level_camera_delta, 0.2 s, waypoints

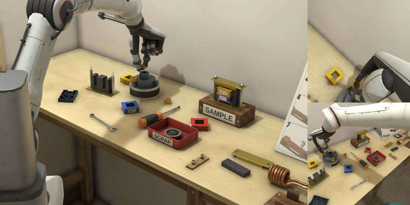R -38 700 1784, 0 100 1, 52 -1 85, 9, tips 22 45 176, 22 86 178, 10 64 89, -14 60 80, -31 59 72. Base. Camera 799, 0 43 90, 100 -1 0

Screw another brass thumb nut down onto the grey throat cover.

R501503499500500500491t501508498i501493498m500500500r500500500l501500500 B500500500
